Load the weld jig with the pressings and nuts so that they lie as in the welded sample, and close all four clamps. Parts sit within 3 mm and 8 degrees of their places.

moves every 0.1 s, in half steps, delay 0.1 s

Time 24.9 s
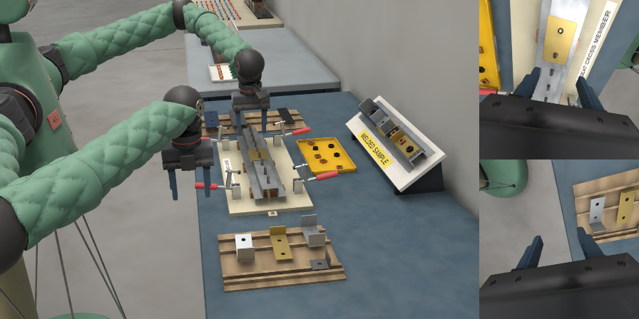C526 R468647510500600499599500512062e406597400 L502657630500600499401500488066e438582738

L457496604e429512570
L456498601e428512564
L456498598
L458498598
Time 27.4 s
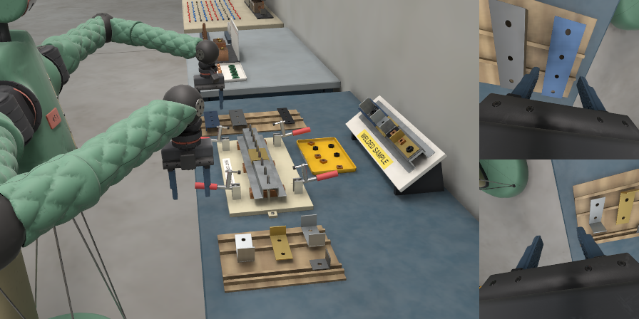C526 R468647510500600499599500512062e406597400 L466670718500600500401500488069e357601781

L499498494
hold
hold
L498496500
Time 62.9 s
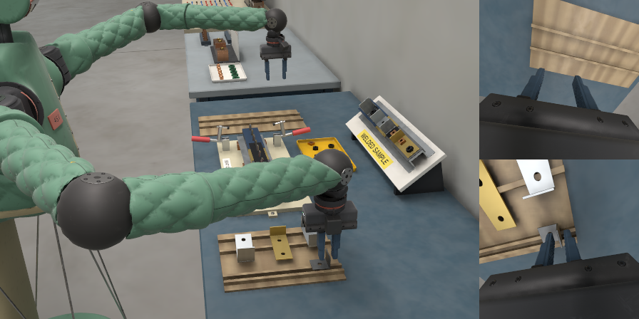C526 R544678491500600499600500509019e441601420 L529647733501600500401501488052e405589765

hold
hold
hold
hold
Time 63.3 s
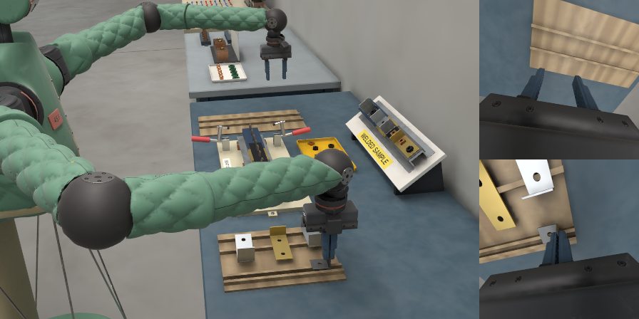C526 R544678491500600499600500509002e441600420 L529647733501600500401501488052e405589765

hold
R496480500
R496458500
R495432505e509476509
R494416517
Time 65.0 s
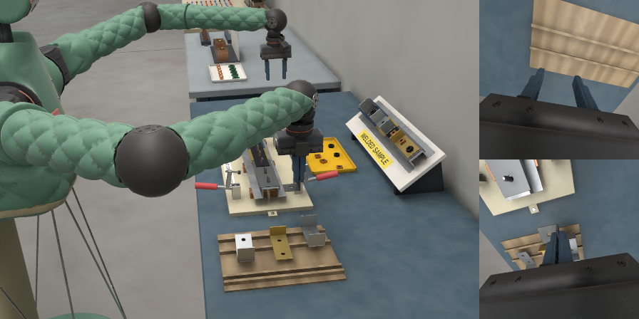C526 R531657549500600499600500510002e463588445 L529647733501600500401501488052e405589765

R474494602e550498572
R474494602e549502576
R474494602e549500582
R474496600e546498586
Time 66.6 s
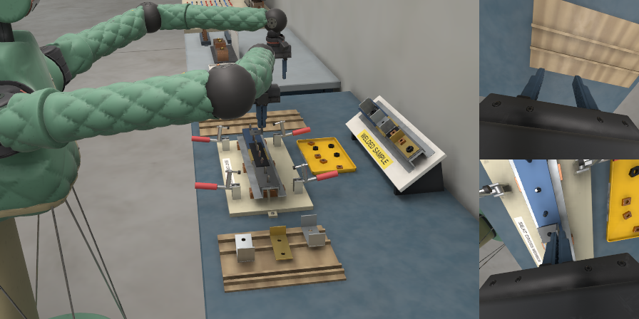C526 R511656638499600499599501511002e489585515 L529647733501600500401501488052e405589764

R494506513
R498500500
hold
hold
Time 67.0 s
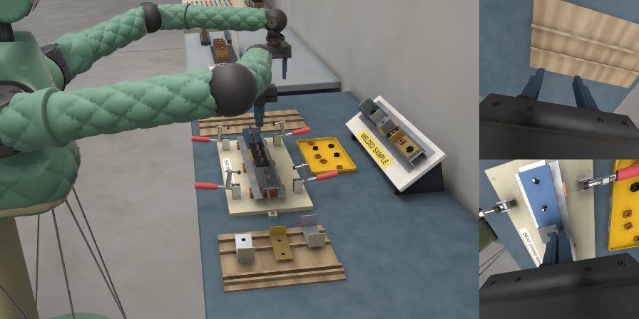C526 R510658641500600499599500511002e490586517 L529647733501600500401501488052e405589764

R498506500500498498500
R496514500
R496518500
R498518498
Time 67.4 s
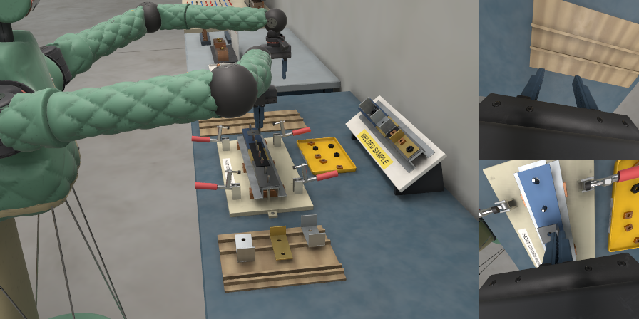C526 R510660641501600499599500512002e490587517 L529647733501600500401501488052e405589765

R498522498
R498520498502500498510
R498512498502500498507
hold
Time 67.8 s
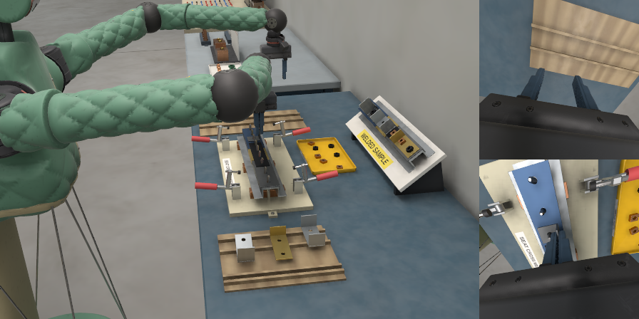C526 R510665641501600500599499512007e490590517 L529647733501600500401501488052e405589764

hold
hold
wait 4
R496496496
hold
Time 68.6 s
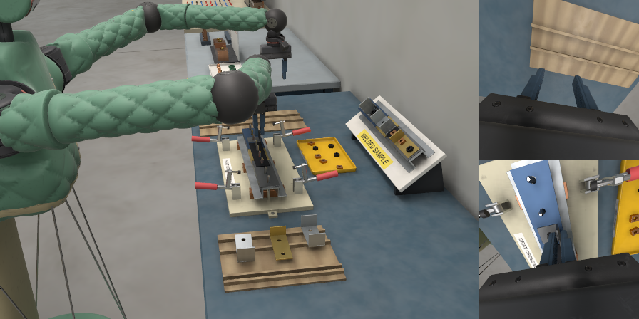C526 R510665641501600500599499512008e490590517 L529647733501600500401501488052e405589764

hold
hold
R498480498
R498464496500502500507
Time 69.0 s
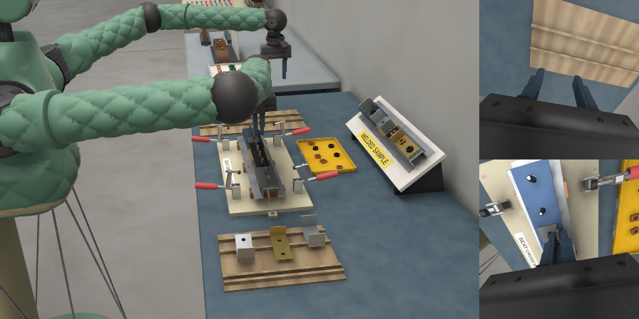C526 R510665641501600500599499512008e490590517 L529647733501600500401501488052e405589764

R503454478500510500500
R509454455500520500515
R517468425500528500500e492486447
R521486404500532500508e490496430
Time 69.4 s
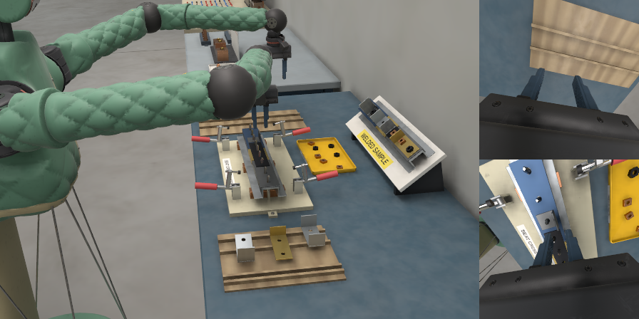C526 R512656632501600500600499499023e489584508 L529647733501600500401501488052e405589764

R523494394500534500500e487502422
R522498396500536502509e485506424
R522498398500536502500e483506425
R522498396500536500508
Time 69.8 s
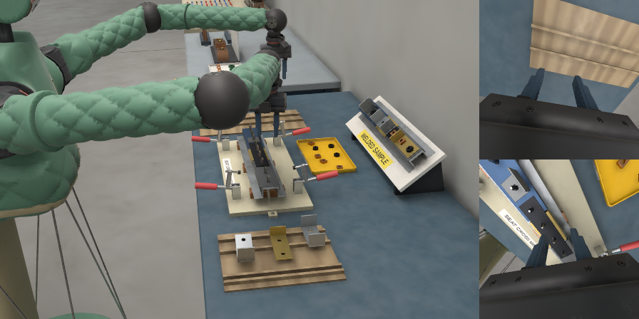C526 R517656610500600500596500472040e484583488 L529647733501600500401501488052e405589765

R522498398500534500500
R522498396500534500508
R523496394498534500500
R522496398498534500508e473506438
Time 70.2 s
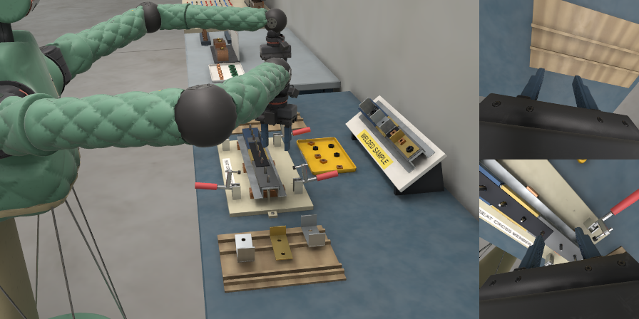C526 R523656587501600500586499449056e477584469 L529647733501600500401501488052e405589765

R522496398500534500500e471504440
R522498396500534500509e467504438
R522498396500534500500
R524496396500536500508
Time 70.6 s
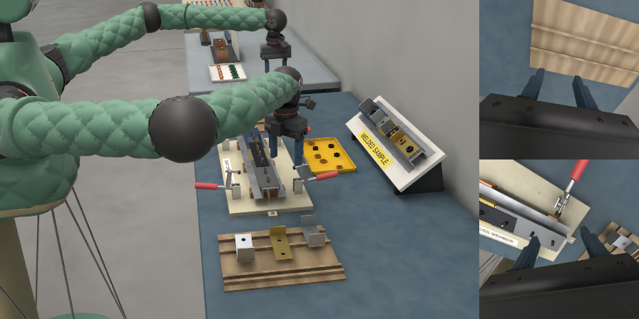C526 R528656565501600500570500428073e469584454 L529647733501600500401501488052e405589765

R522498396500536500500
R523498394500534500508
R522498396498534500500e469506458
R522498396498534500508e470506462
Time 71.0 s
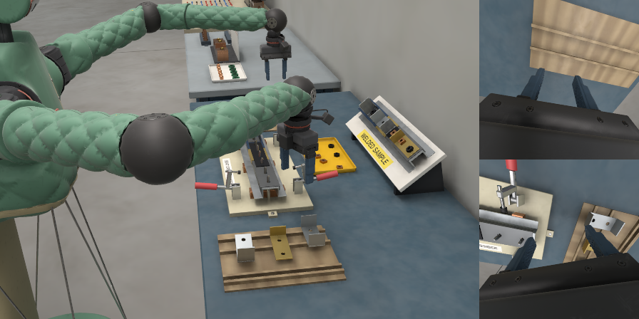C526 R533656543500600500549499413089e459585440 L529647733501600500401501488052e405589765

R522500398500536500500e470512462
R521508404500536500504e475518469
R517522421500534500500e484518480
R511536443500530500500e493520489
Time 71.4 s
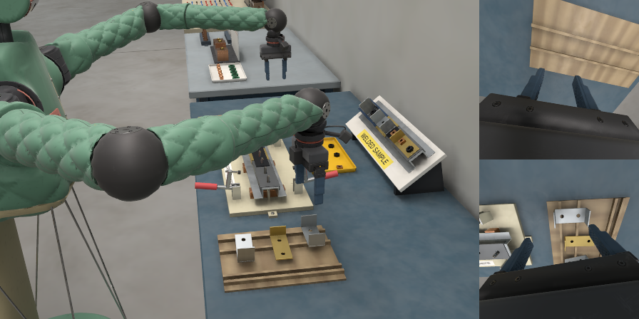C526 R537657525500600500527500404101e452587432 L529647733501600500401501488052e405589765

R506540468500522500500
R501534488500514500500
R498518500
hold
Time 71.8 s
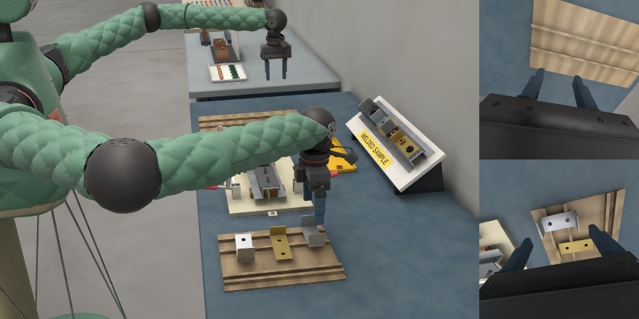C526 R539665519500600500512500401101e450590429 L529647733501600500401501488052e405589765

R496498500
hold
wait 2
R498498500
R498498502
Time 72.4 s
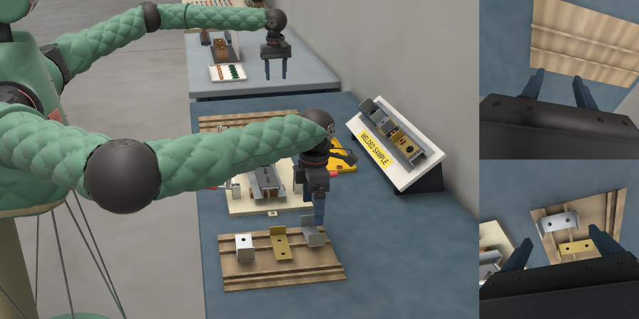C526 R539666519500600500512500401101e450591429 L529647733501600500401501488052e405589765

hold
hold
hold
R500512498
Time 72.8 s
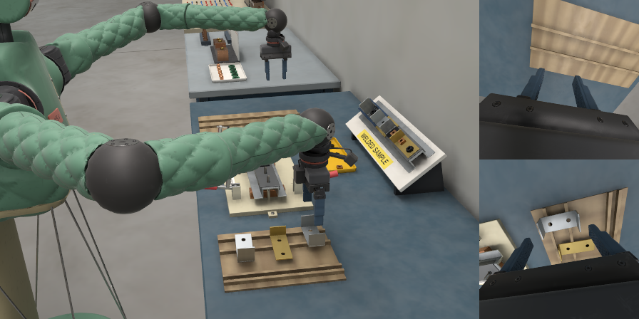C526 R539666519500600500512500401101e450591429 L529647733501600500401501488052e405589765

R500528498500502500500
R500542500
R500548500
R498540498500500498500
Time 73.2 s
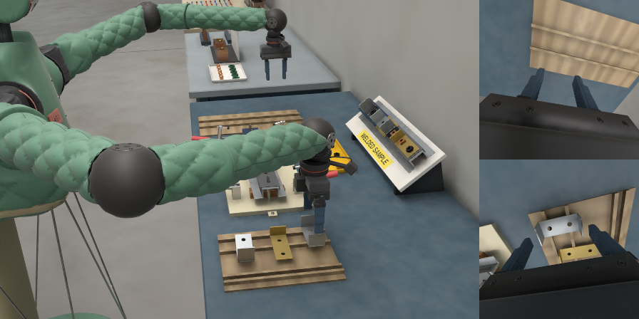C526 R539674520500600500511500401101e452594430 L529647733501600500401501488052e405589765

R498522498
R498510498
Re512496514
hold
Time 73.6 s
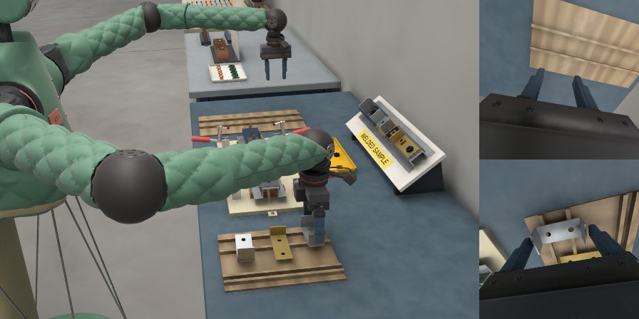C526 R539678519500600500511500401101e452595430 L529647733501600500401501488052e405589765

R498496500500500500460
R498498500500500500460
R498498498500500500460
R498496498500500500460
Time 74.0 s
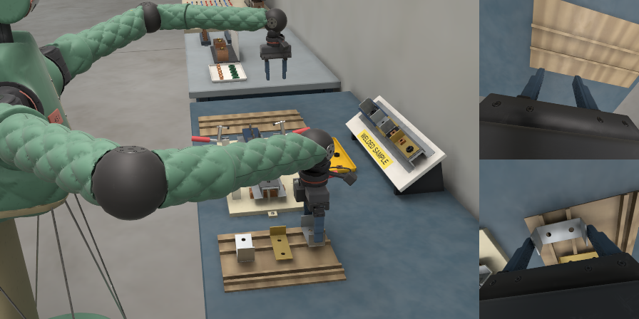C526 R539678519500600500512500401086e452594431 L529647733501600500401501488052e405589765

R498496498500500500490
R498496498500500500490
R498496500500500500490
hold
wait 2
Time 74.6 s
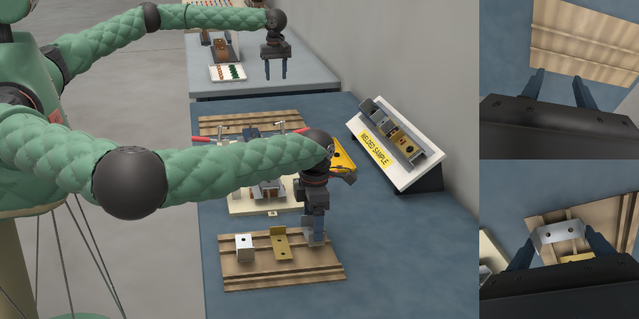C526 R539678519500600500512500401087e452594431 L529647733501600500401501488052e405589765

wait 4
R496496498
hold
hold
hold
R498480498
R498460500
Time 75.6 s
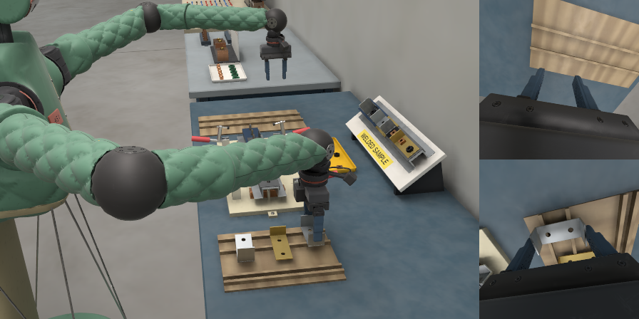C526 R539678519500600500512500401087e452594430 L529647733501600500401501488052e405589765

R498436502
R495418509
R488414531
R479424556
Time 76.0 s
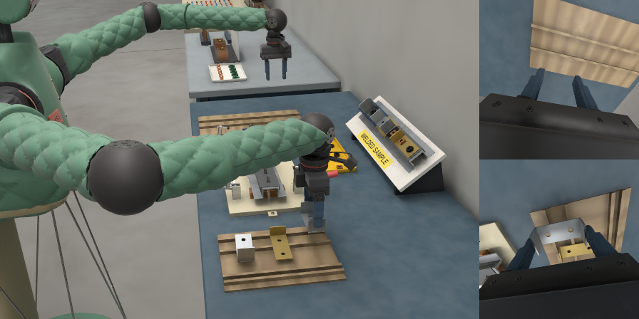C526 R539666520500600500511500401087e451591430 L529647733501600500401501488052e405589765

R473448577e537474545
R469470591e544482552
R467490595e548492556
R466494597e549490562
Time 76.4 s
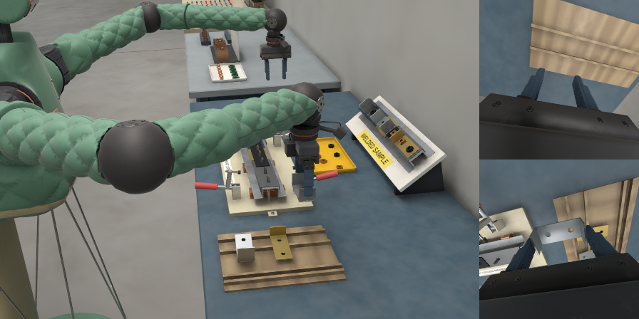C526 R533654538500600499512499401087e458584439 L529647733501600500401501488052e405589765

R464496598
R467496595
R467496593
R467496595e548496574
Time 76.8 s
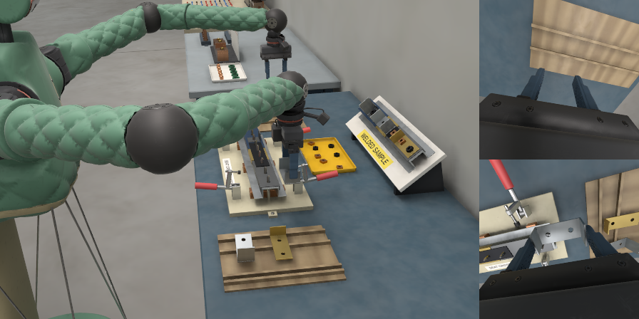C526 R527654557500600499511499401087e464583448 L529647733501600500401501488052e405589765

R466496597e547494578
R467496595e545498580
R464496596e543500582
R467498595e540502583
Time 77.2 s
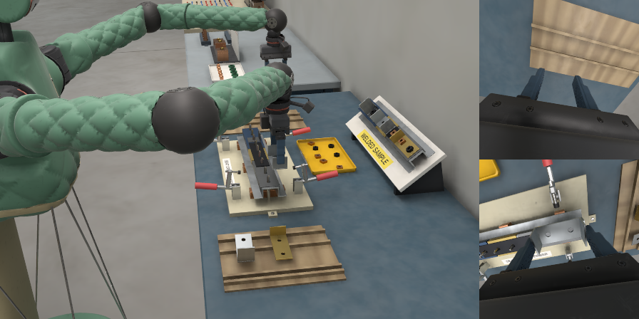C526 R520654579500600499511499401087e473580462 L529647733501600500401501488052e405589765

R466496597e540500589
R467496593e536502589
R467500591e534506591
R470504583e530510586
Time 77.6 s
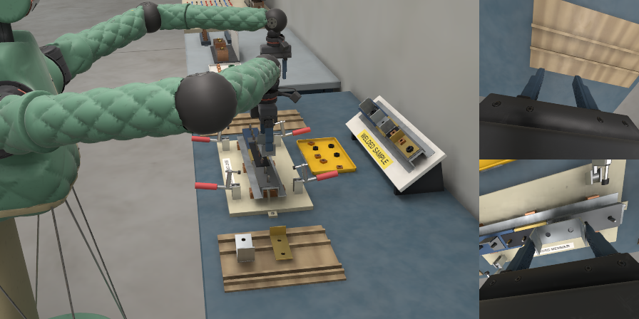C526 R513654602500600499511499401087e482578483 L529647733501600500401501488052e405589765

R479508558
R486512533
R493506511
hold
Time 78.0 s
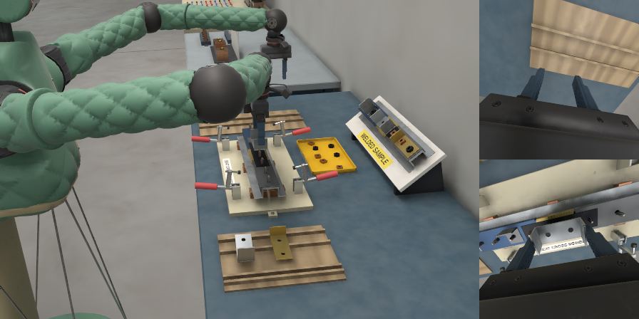C526 R509657614500600499511499401087e484579491 L529647733501600500401501488052e405589764

hold
hold
R498506500
R498514500
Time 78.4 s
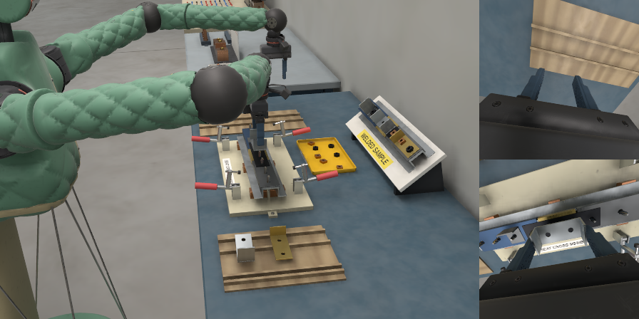C526 R509657614500600500512500401087e484580491 L529647733501600500401501488052e405589765

R498516498
R498516496
R498518498
R498518498500500500510
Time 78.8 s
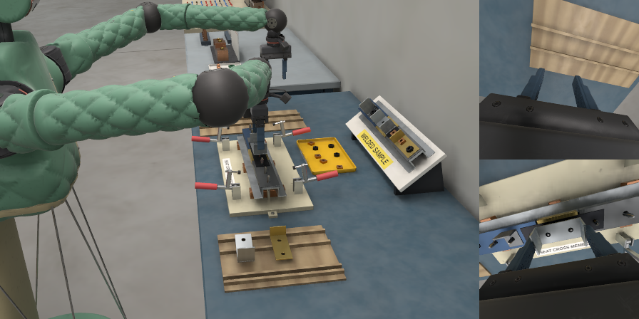C526 R509662614500600500512500401087e485582492 L529647733501600500401501488052e405589765

R498510498
hold
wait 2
R498498498
hold
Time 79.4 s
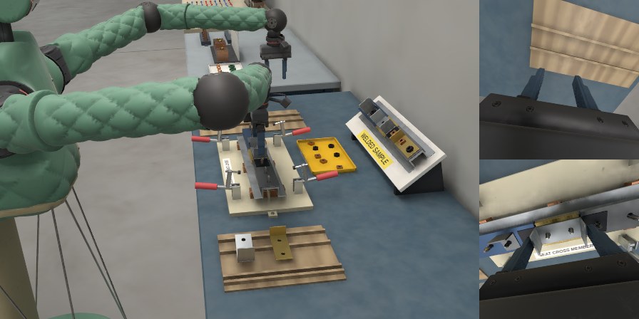C526 R509664614500600499512499401097e485583492 L529647733501600500401501488052e405589765

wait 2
R496480498
R497462494502500500491
R501450476
R504450450500500500482
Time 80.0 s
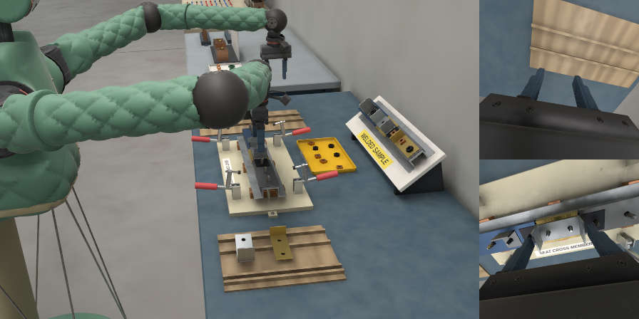C526 R509659613500600500512500401090e484581489 L529647733501600500401501488052e405589765

R507466420e479488441
R508486400500502500491
R509494390
R509496388500502500490
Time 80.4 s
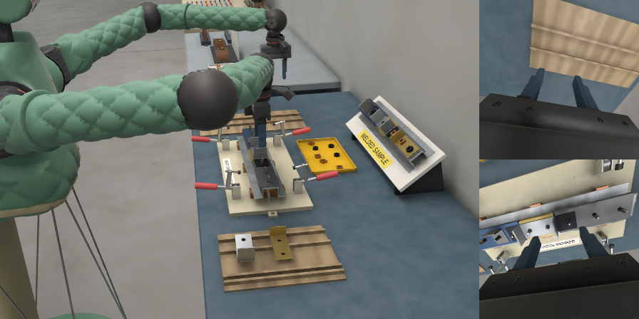C526 R511654595500600500511500401070e477579471 L529647733501600500401501488052e405589764

R509498392
R509498390498500500491e461512423
R509498390e457510422
R507496390500500500491e456510430
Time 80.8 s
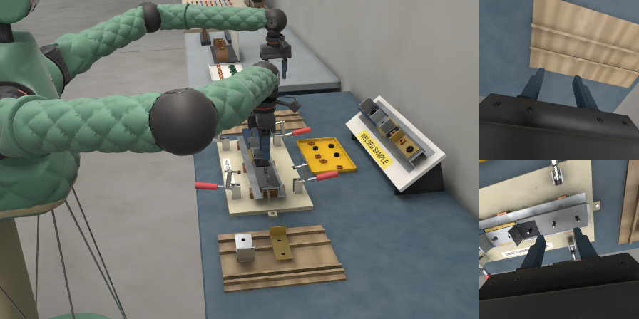C526 R513654572500600500510500401051e467581452 L529647733501600500401501488052e405589765

R509498388
R509498390500502500491
R509498392
R509498390500500500490e451518442
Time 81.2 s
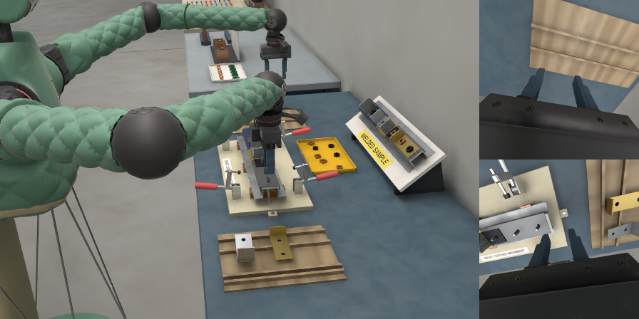C526 R515654552500600500510500400033e457583439 L529647733501600500401501488052e405589765

R509504392500500500500e450516446
R509512394498502500496e453518452
R506534416
R505554444
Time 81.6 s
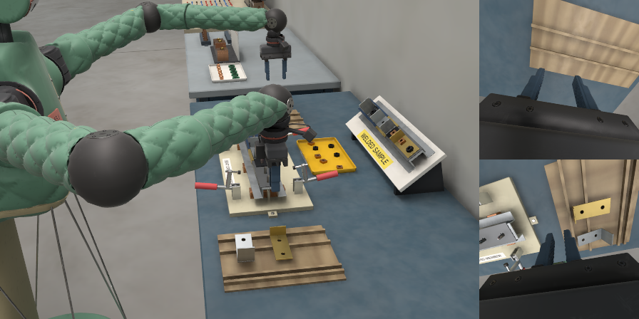C526 R517656526500600500509500400019e442588423 L529647733501600500401501488052e405589765

R501556472500500500500
R499544490
R498520500
hold
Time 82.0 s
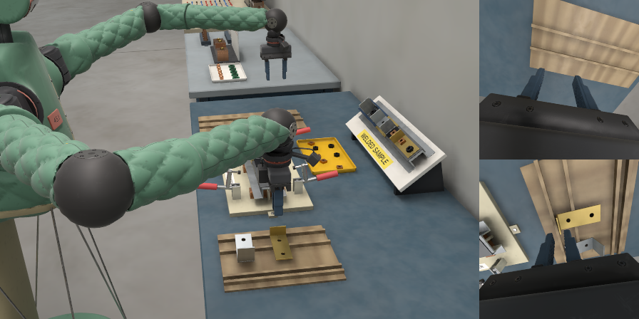C526 R518667521500600500509500400019e441592421 L529647733501600500401501488052e405589764

R498496500
hold
hold
hold
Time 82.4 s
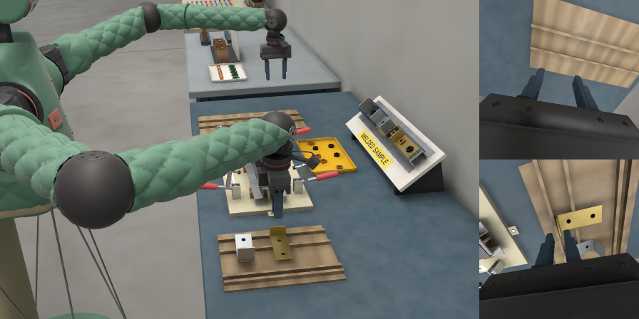C526 R518667521500600500509500400019e441592421 L529647733501600500401501488052e405589764

hold
R498498500
hold
R498498500
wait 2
R498512498
R498528498
R498542500e518510514
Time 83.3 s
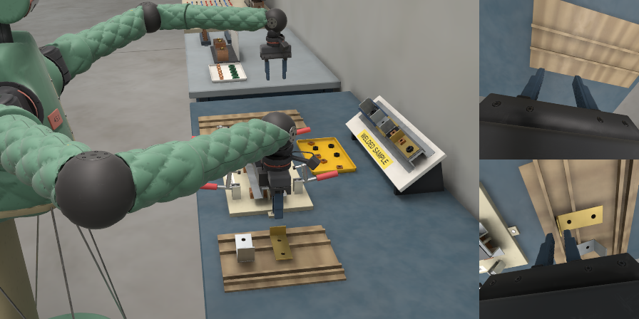C526 R518670521500600500509500400019e442593421 L529647733501600500401501488052e405589764

R498548500
R498540500
R498526498
R498510498
